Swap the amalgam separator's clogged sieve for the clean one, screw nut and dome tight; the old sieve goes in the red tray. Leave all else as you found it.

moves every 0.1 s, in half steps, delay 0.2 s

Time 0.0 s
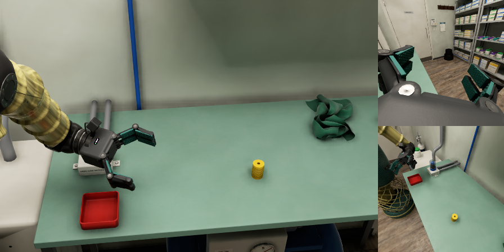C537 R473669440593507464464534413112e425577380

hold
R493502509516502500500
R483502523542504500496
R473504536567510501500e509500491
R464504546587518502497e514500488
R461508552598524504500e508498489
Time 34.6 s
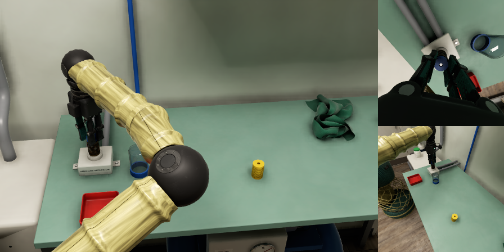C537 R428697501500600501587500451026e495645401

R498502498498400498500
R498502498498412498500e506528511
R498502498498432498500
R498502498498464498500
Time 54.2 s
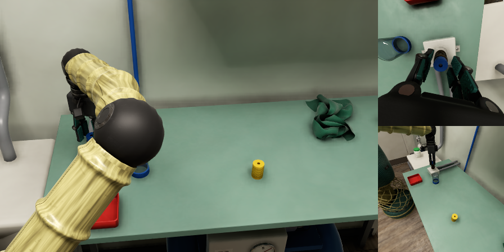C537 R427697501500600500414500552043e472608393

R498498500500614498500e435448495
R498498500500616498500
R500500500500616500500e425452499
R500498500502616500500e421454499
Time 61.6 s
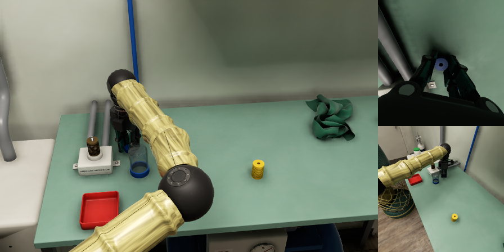C537 R451723519500600500591500459027e498662408

hold
R498494500
R500478500
R500456500500496500500e496484499
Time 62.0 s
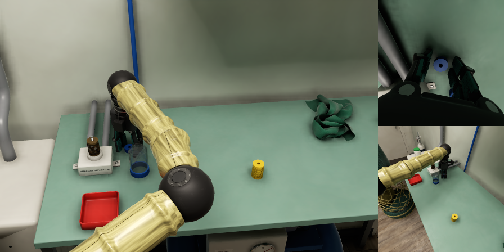C537 R451723519500600500591500459048e498662408

R498428500500494500500e492474499
R496408499500494500500e489464495
R487400492508492497500e493456483
R473404482518490495503e503456467
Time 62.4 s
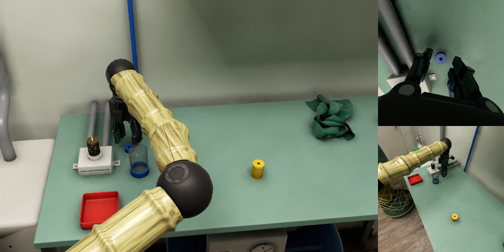C537 R451712519500600500593500462048e497659407

R454420464529488492500e516458445
R438440450539486488504e526466430
R427458444545486488500e530476425
R425472444547488487500e528484429
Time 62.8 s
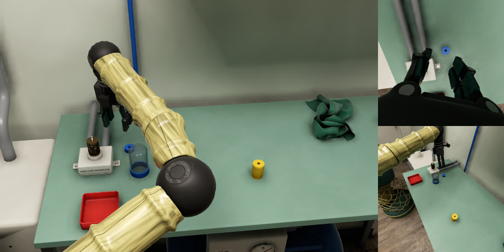C537 R444693513504598517595501470053e498649400

R439502452539490490500e523498448
R455534466527492492500e518510469
R475566483516496496500e515524490
R489582493506498499500e514534502
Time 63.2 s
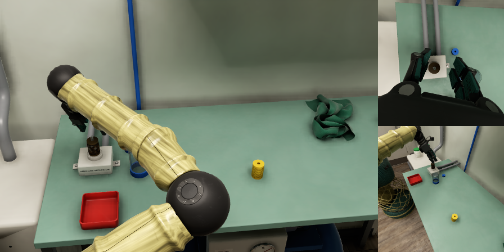C537 R430690502511587548598500478054e503646386

R498570498e511532507
R500548498500500500460e507522505
R498522498500500500460
R498506500500500500460
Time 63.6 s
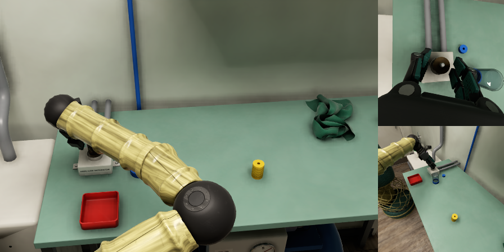C537 R428705500511585552598499480054e506651385

R500500500500500500460
R500500500500500500490
R500500500500500500490
R500500500500500500490
hold
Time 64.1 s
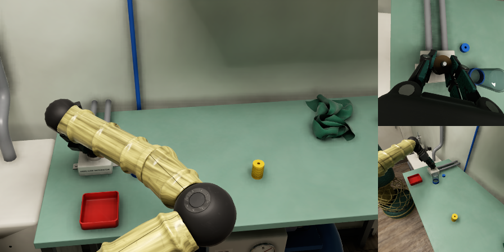C537 R427707500511584552598500480031e507653385

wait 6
R500500502
hold
R500500500
hold
R500496500
R500476500
R498452500e495480495
